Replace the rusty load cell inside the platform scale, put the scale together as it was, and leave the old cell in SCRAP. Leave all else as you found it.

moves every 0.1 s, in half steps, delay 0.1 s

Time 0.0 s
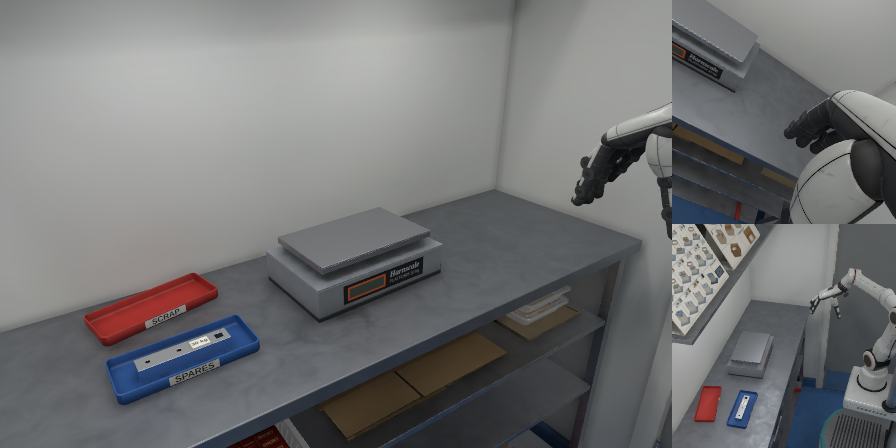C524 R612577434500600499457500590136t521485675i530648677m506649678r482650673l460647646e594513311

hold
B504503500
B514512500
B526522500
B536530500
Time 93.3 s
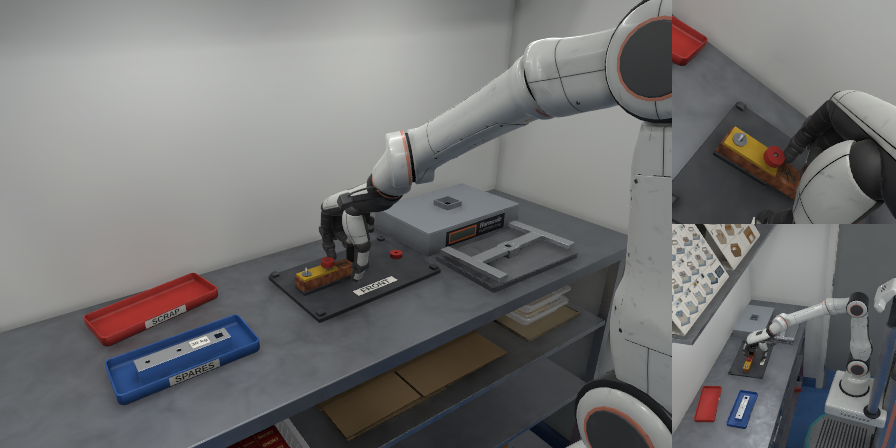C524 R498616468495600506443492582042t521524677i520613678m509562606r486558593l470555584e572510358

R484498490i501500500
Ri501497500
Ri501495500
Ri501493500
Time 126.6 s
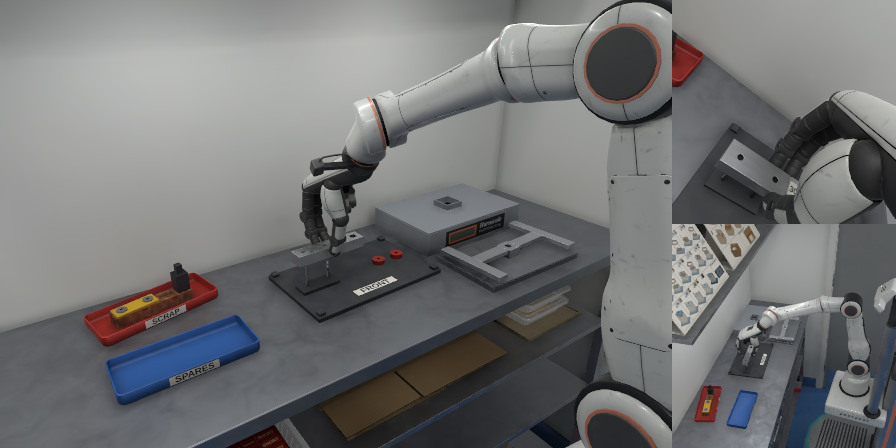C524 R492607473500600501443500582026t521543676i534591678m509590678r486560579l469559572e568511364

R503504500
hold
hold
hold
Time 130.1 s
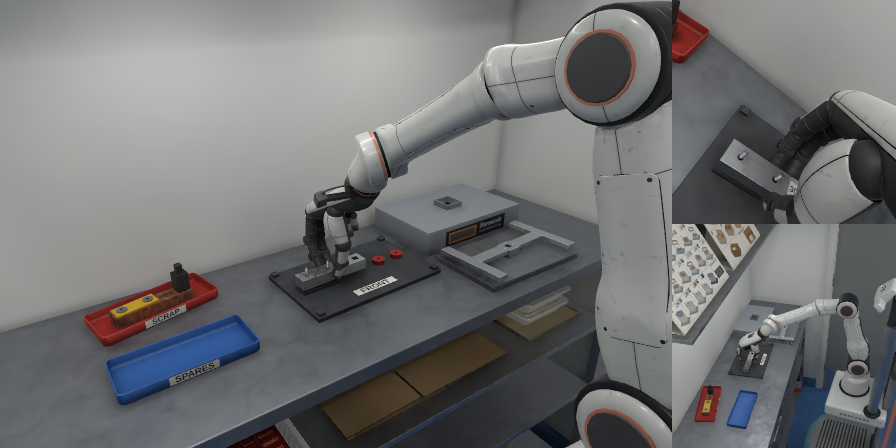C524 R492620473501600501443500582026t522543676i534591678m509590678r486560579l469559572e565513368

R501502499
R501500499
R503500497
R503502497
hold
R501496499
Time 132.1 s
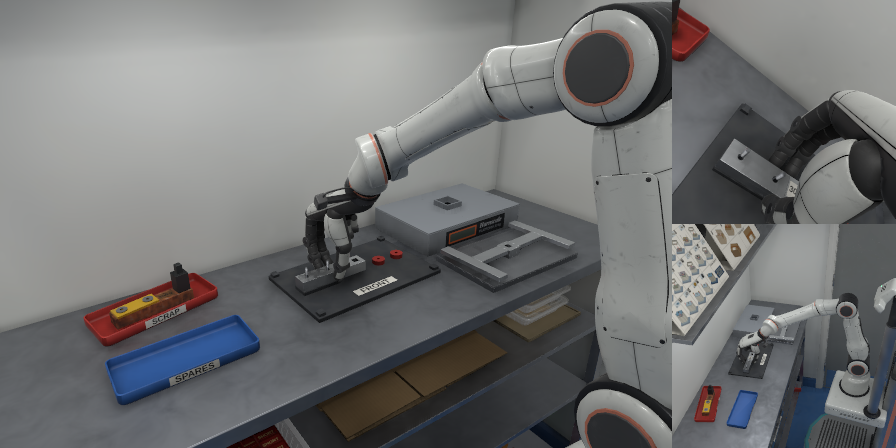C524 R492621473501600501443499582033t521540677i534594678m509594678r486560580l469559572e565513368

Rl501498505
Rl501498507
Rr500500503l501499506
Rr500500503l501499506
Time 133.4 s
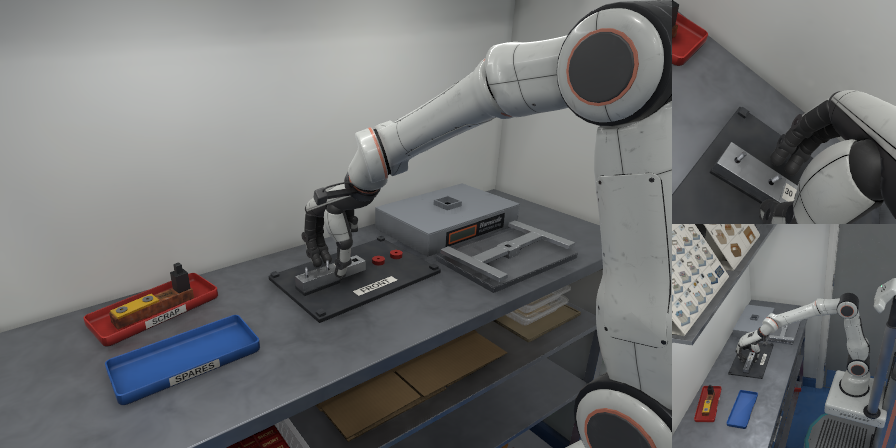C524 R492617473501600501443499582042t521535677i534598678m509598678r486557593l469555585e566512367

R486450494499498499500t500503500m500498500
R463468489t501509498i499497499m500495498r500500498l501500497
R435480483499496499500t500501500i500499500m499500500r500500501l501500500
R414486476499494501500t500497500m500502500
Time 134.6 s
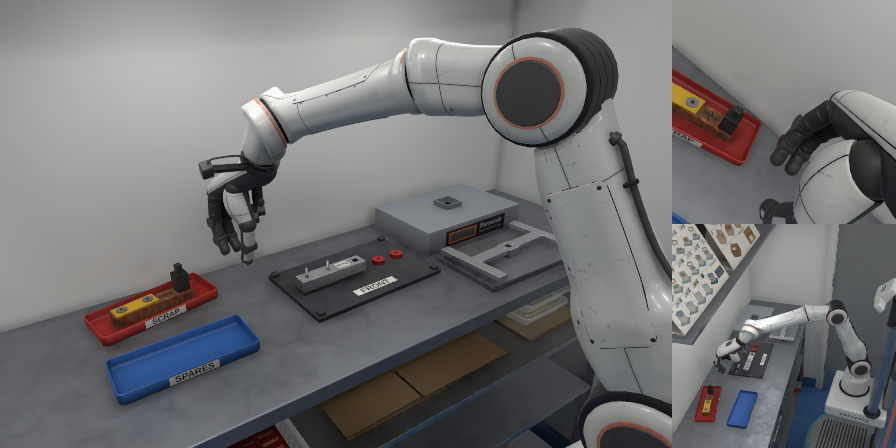C524 R446604461501600499436501577041t521535676i534597678m509598678r486557594l470555585e548519373

R401494472500494503500
R404494475500494503500
R409496475500494503500
R418502477
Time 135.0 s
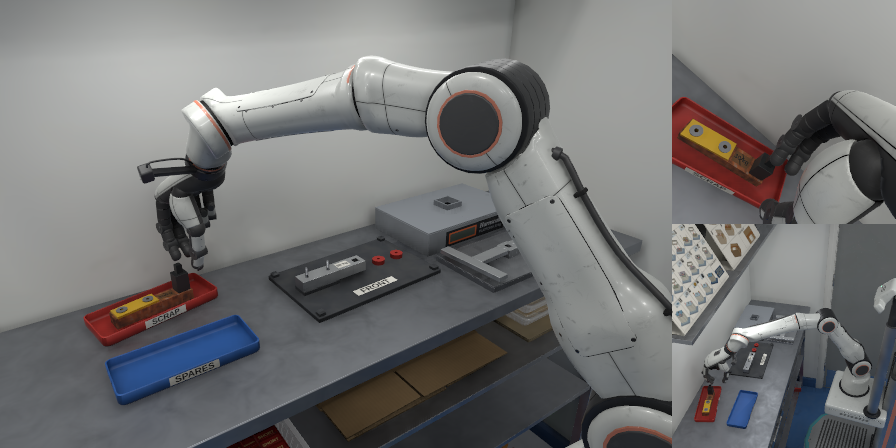C524 R424603455501600499433502574041t521535676i534597678m509598678r486557594l470555585e535526377

R432510480500496503500
R449518486
R462526490500498503500
R473536493500498503500
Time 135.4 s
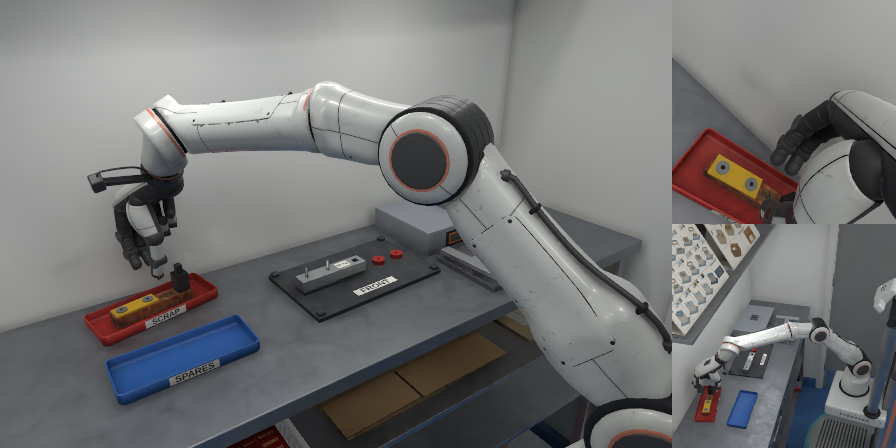C524 R409606451501600499431502572041t521535676i534597678m509598678r486557594l470555585e524535379

R484536496
R496524499
R501508499
hold
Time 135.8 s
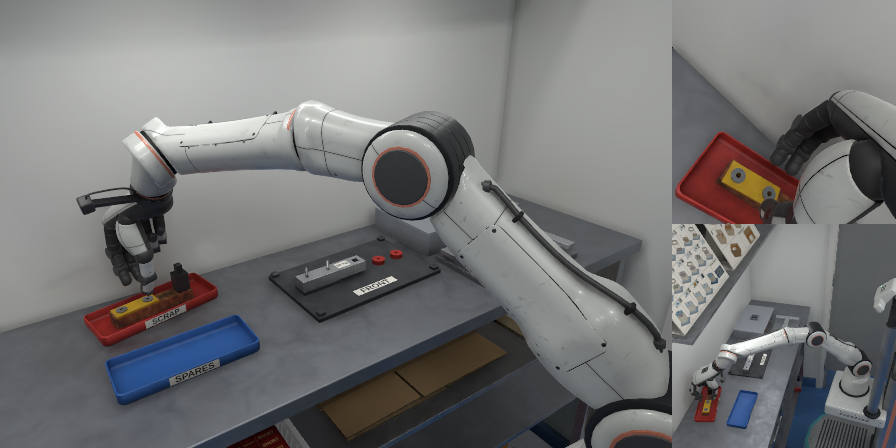C524 R404613450501600499430502571041t521535676i534597678m509598678r486557594l470555585e521539380

hold
R503498500
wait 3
R504496501
hold
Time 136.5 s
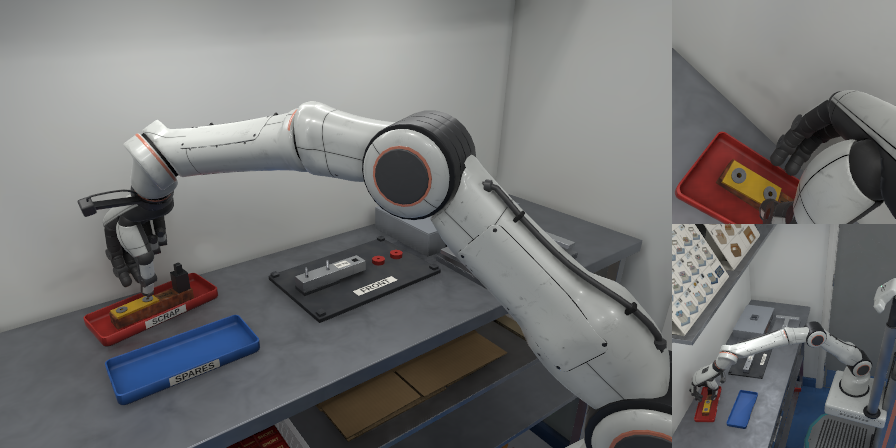C524 R404613450500600499430501571041t521535676i534597678m509598678r486557594l470555585e521538380

hold
R501500496
R491510486500498500500
R483524480501496501500
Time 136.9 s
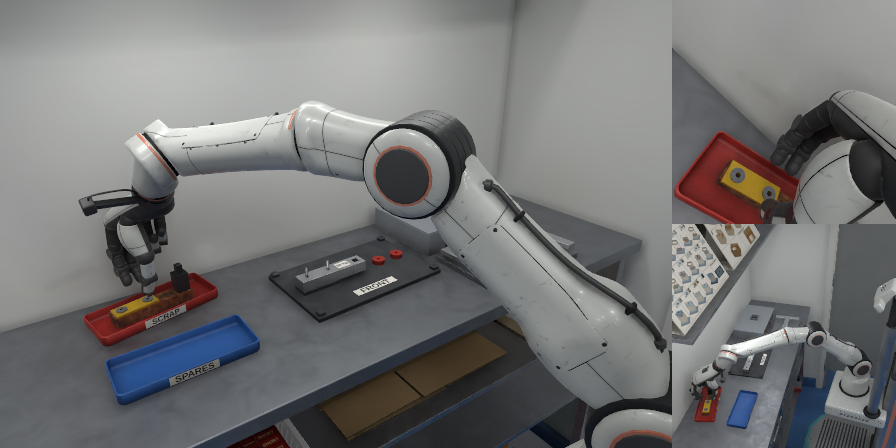C524 R404613450500600499430501571041t521535676i534597678m509598678r486557594l470555585e521538380

R487542484
R497550494
R501532499500500500500
R503508497
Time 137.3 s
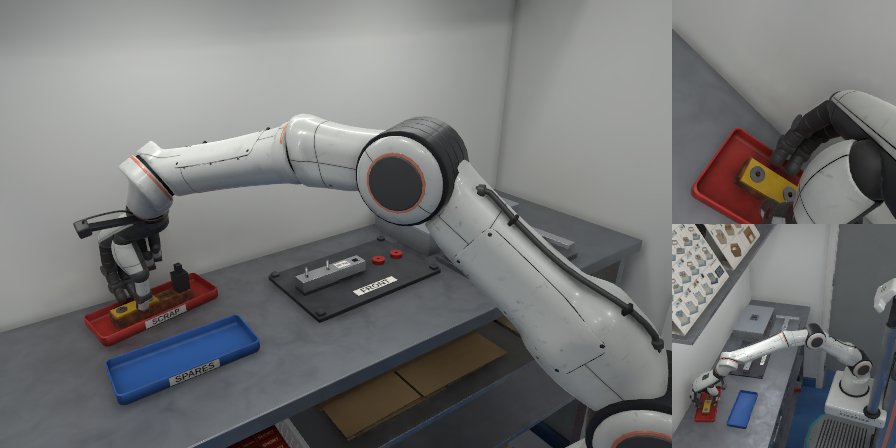C524 R401622447500600499429501570041t521535676i534597678m509598678r486557594l470555585e519540379

hold
Rt500502500i500498500m500498500
Rt500504500i500496500m500496500
Ri500496500m500496500
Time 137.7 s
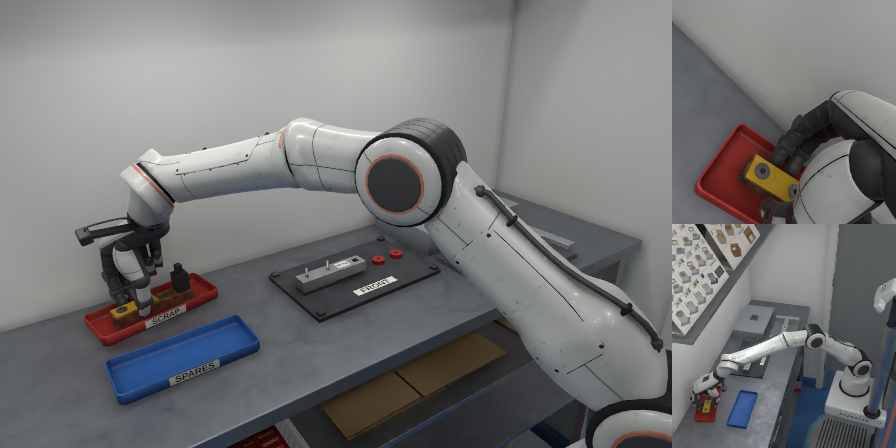C524 R401623447500600499429501570040t521536676i534597678m509597678r486557594l470555585e519540379

Rt500503500i500496500m500495500
Rt500503500i500501500
hold
Rt499500500i499499500r500500499
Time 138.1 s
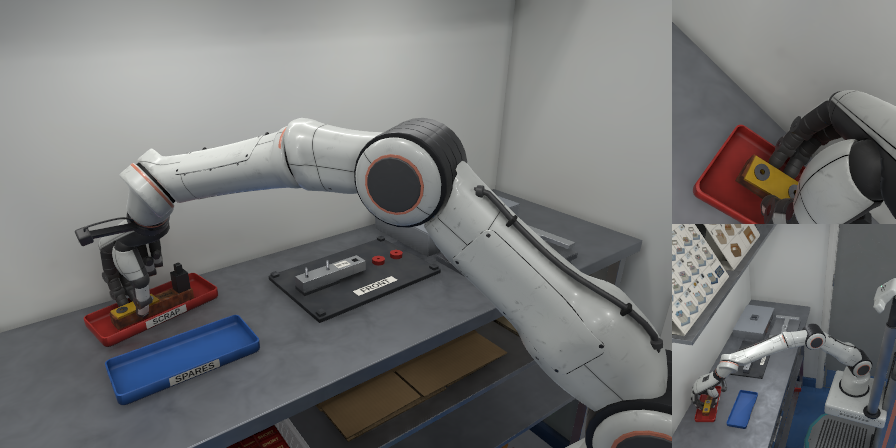C524 R401623447500600499429501570032t522540676i534593678m509592678r486557594l470555585e519540379

Rt500502499i499496499m500498499r500500496l500500497
Rl500500496
Rt500503499r500500496
Rr499500496l501501496
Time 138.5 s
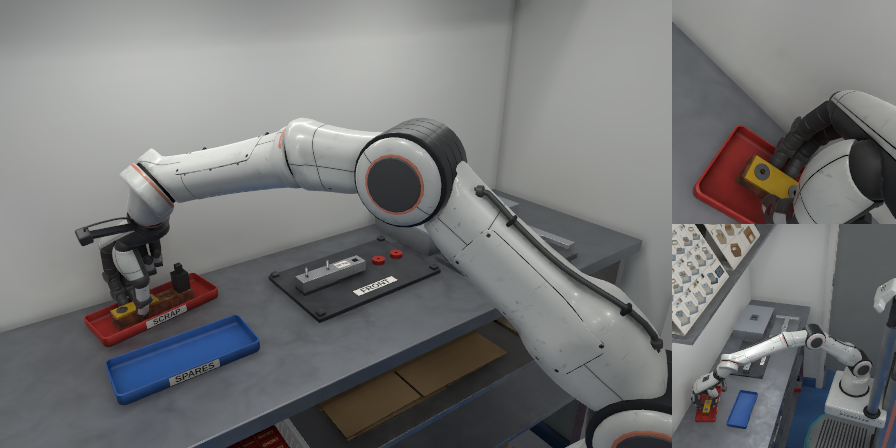C524 R401623447500600499429501570030t522540676i533592677m509591678r486557591l470556582e519540379

Rt500503500r499500496
Rr500501496l500501497
R503494500l500501497
R503484500i500499500r500502498
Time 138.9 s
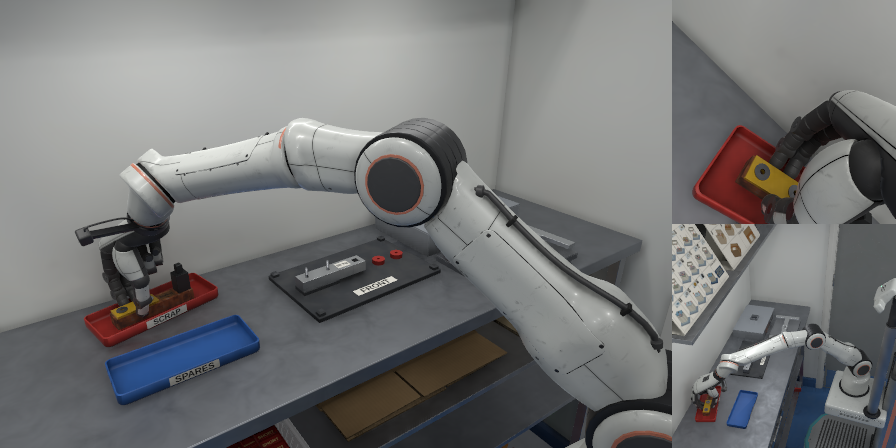C524 R401623447500600499429501570029t522541676i533592677m509591677r486557586l470557578e519540379

R503472500m500498499
R501462499
R503456500
R510450501i500498500m500498500
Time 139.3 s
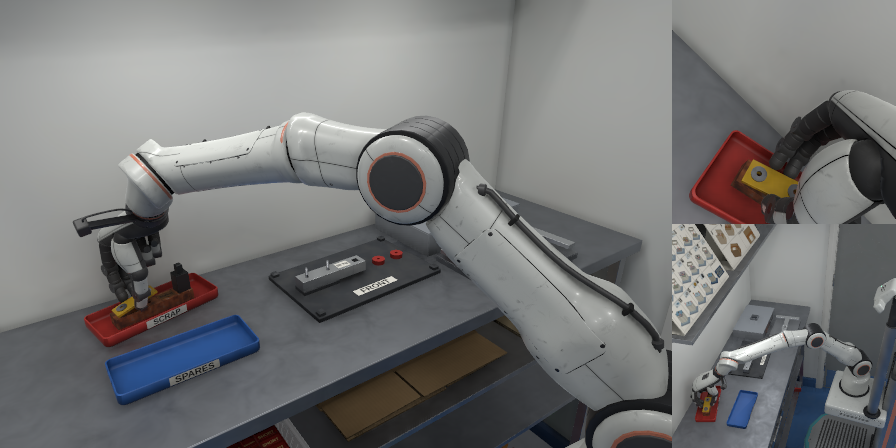C524 R401619447500600499429500570028t522541676i533591677m509591677r486559584l470557576e520539379

R520448503r500500499
R538448507500502500500t500499501i500501501m500501501r500498510l500498509
R534466506t500500501r500498509l500498508
R516488504t500499501r500499508l500499507
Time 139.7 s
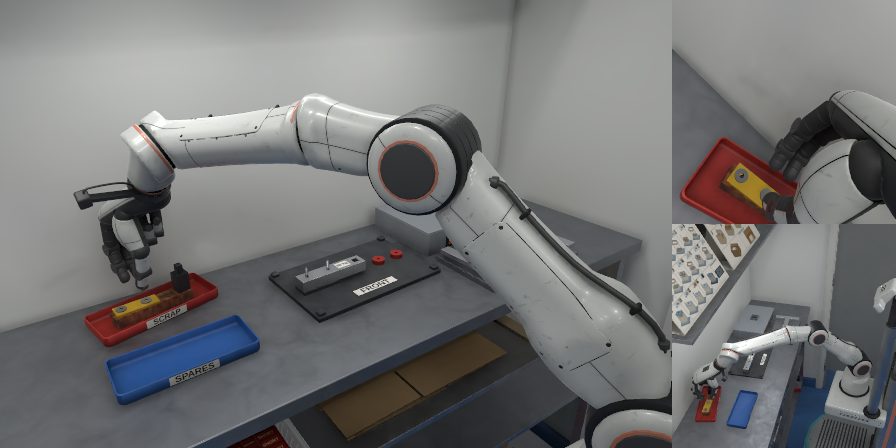C524 R405608448500600500429500571025t522543676i533590678m509589677r486558586l470556578e523535378

Ri500499500l501500502
hold
hold
Ri501501501
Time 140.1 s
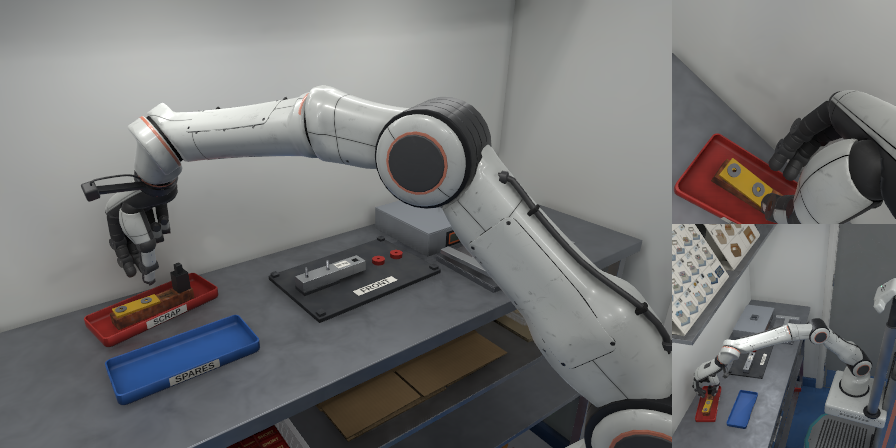C524 R407607449500600499429501571027t522542677i533590678m509590678r486557594l470555585e524534378

Rt500492502i500512503m499493495
Rt499476503i497529504m498476475
Rt500456500i493543500m499470448
Rt500454496i492539496m500483442
Rt501468496i493526495m502499460
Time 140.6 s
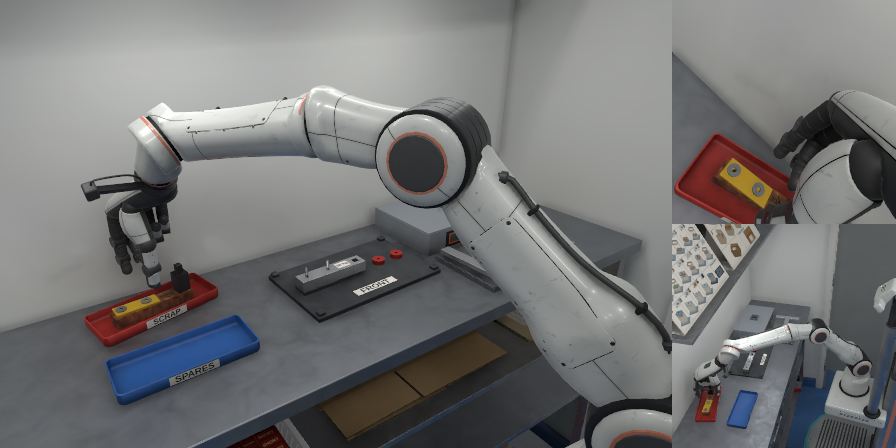C524 R407607448500600499429501571054t521517680i530621682m507564648r486557594l470555585e524535378

Ri494513496m501502482
Rt500495499m501500494
hold
Rt500505501i500496501m500500499
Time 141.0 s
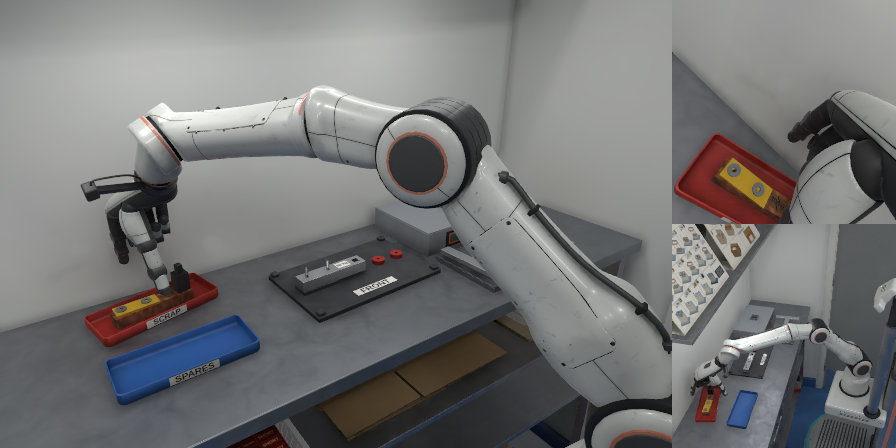C524 R407607448500600499429501571098t522485676i522647677m509562607r486557594l470555585e524534378

R496504496501502501500t500511501i500487502
R487512493501506501500t500512501i500483502
R482518490501508501500t500512500i500486500
R483516492503508503500t500512500i500489500
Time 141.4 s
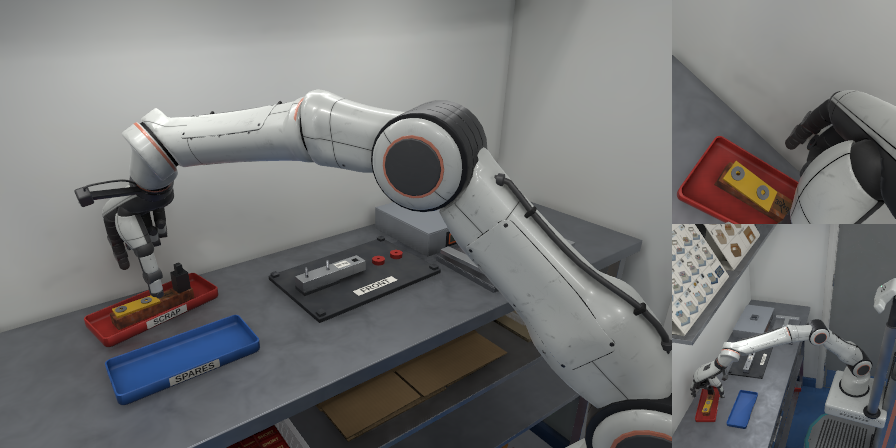C524 R405608448500600500431500572082t522495677i521635678m509562606r486557594l470555585e523535378

R487512493503508503500t500512500i500489500
R492510494501506501500t500512500i500488500
R493512496501504501500t500511500i500489498
R494512494501504501500t500510500i500488490
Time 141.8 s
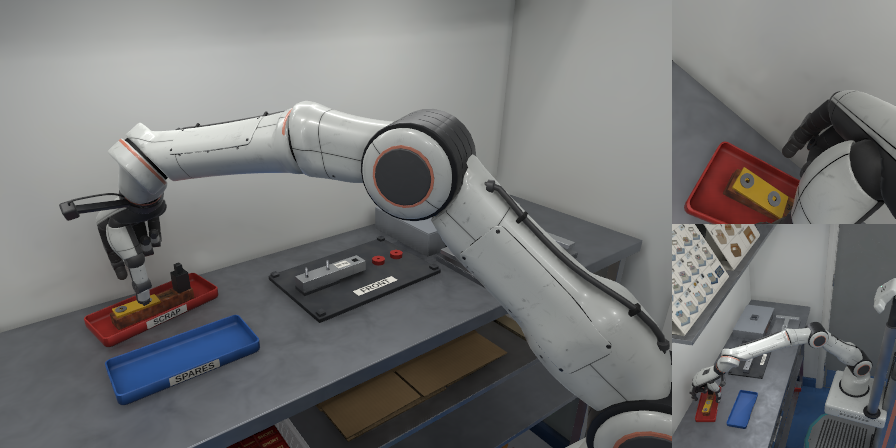C524 R402612446499600501435498576056t522512677i522617678m509562606r486557594l470555585e521537377

R494512494t500509495i501488481
R493510496501502501500t500509488i502489482
R494512497t501509483i502490489
R497512497500502500500t500504491i502490497
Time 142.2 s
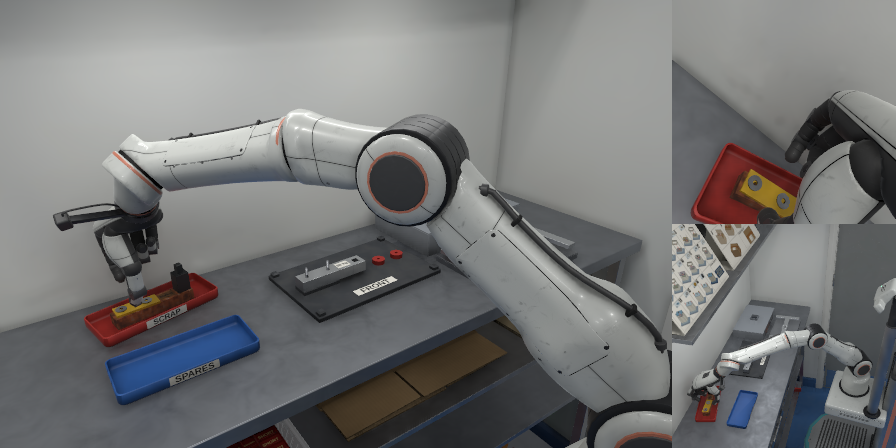C524 R400615446498600502437497578034t522526668i523600658m509562606r486557594l470555585e519539377

R501512499t501505490i501494500
R501508499t501509493i500495500
R501504499501502501500t501511495i500495500
Rt501509498
